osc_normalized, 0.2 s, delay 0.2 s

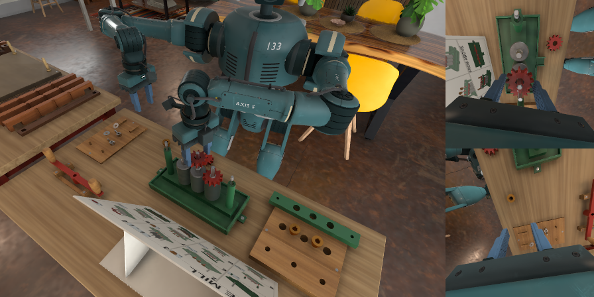R 319 -298 988, 0 1 -100, 99 -16 0, 46. L 454 -31 989, 0 0 -100, -91 42 0, 56. Base. Camera 846 181 1475, -66 -24 -72, -38 92 5

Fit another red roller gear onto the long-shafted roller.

[0.000, 0.000, 0.000, 0.000, 0.000, 0.000, 0.16, 0.000, -0.001, -0.030, 0.000, 0.000, 0.000, 0.16, 0.000, 0.000, 0.000]
